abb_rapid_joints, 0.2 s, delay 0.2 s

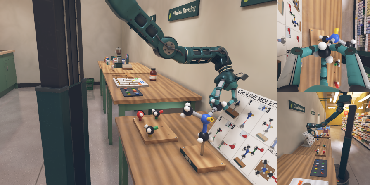R joints -25 41 50 -39 -82 -166, 548 73 225, -28 -59 -76, -95 9 28, 36, tips 0 -25 152, 23 13 152, -24 14 152. Torso joints 812. Base. Camera 365 -790 489, -18 95 -26, 98 19 2
MoveAbsJ [-24.7,41.0,49.8,-39.3,-82.1,-165.9], vmax, fine, tool0;
g_MoveTo 36.0;
Set_thumb [0.0,-24.5,152.1];
Set_index [23.2,13.4,151.7];
Set_middle [-23.9,13.8,151.9];
Set_torso [811.7];
Set_base [0.0,0.0,0.0];

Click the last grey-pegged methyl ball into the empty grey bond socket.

MoveAbsJ [-23.7,38.4,54.0,-38.5,-82.9,-167.8], vmax, fine, tool0;
g_MoveTo 20.8;
Set_thumb [0.0,-13.1,147.8];
Set_index [9.1,6.3,145.7];
Set_middle [-9.9,3.8,145.0];
